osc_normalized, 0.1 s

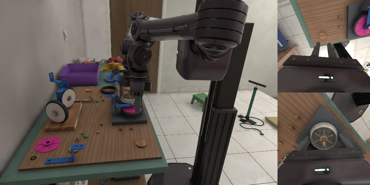R 387 -98 62, 0 0 -100, -82 57 0, 98. L 334 262 184, 0 0 -100, -18 -98 0, 26. Base. Camera 343 912 531, -1 -92 -40, -100 0 2

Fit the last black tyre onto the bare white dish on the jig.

[0.000, 0.000, 0.007, 0.000, 0.000, 0.000, -0.87, 0.000, 0.000, 0.000, 0.000, 0.000, 0.000, 0.53, 0.000, 0.000, 0.000]
